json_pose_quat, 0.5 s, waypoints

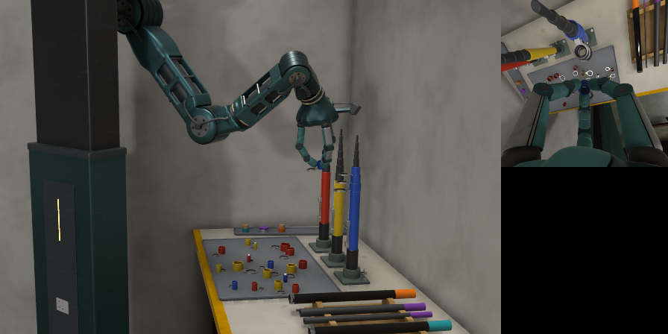R 253 -450 300, 13 -6 -99, -99 3 -13, 14, tips 0 -15 151, 13 7 152, -14 8 152. Base. Camera -1062 -1232 548, 79 59 -17, 61 -80 1
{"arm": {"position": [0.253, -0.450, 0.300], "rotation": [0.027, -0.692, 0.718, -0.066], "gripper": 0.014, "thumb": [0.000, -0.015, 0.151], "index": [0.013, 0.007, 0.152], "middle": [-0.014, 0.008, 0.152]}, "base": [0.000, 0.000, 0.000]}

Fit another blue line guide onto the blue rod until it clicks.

{"arm": {"position": [0.303, -0.505, 0.399], "rotation": [0.008, -0.717, 0.697, -0.006], "gripper": 0.000, "thumb": [0.000, -0.008, 0.148], "index": [0.003, 0.002, 0.146], "middle": [-0.004, 0.002, 0.146]}, "base": [0.000, 0.000, 0.001]}
